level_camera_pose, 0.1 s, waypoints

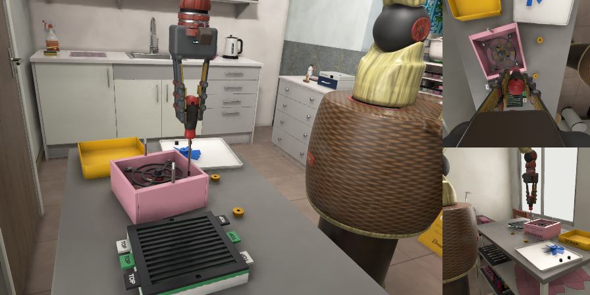R -56 193 683, 0 100 -1, 92 0 38, 29. Camera 434, 3 37 93, 100 -7 0
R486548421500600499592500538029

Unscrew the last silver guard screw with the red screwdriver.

R486548421500600500600500491021
